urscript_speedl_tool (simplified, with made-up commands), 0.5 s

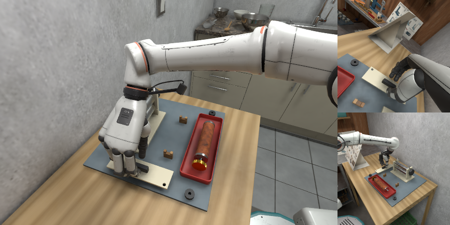R -91 455 290, 1 100 1, -35 1 -94, 33, tips 21 39 176, 34 94 178, 9 92 178, -14 57 94, -30 55 84. Base. Camera 532, 0 67 74, 100 0 0

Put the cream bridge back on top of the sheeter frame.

speedl(in_tool([0.001, -0.001, 0.024, 0.00, 0.00, 0.00]), a=5)
rq_move(223)
set_thumb([0.001, 0.013, 0.000])
set_index([0.000, -0.013, 0.000])
set_middle([0.000, -0.016, 0.000])
set_ring([0.000, 0.000, 0.000])
set_little([0.000, 0.000, 0.000])
set_base([0.000, 0.000, 0.000])
